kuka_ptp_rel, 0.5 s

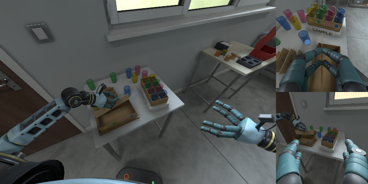R joints -24 18 40 135 -78 79 -144, 370 -247 265, 57 79 -22, 81 -58 -2, 112, tips 19 -66 131, 19 66 131, -19 66 131, -19 -66 131. L joints -10 57 -2 130 -115 54 -102, 454 206 157, 53 -51 -68, -69 -72 0, 0, tips 19 7 131, 19 -7 131, -19 -8 131, -19 8 131. Torso joints 750. Base. Camera 128 13 628, 65 11 -75, 16 -99 0

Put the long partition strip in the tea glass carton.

L: PTP_REL {A1 -1.79, A2 -1.00, A3 -1.73, A4 0.40, A5 -3.56, A6 -1.49, A7 1.01}
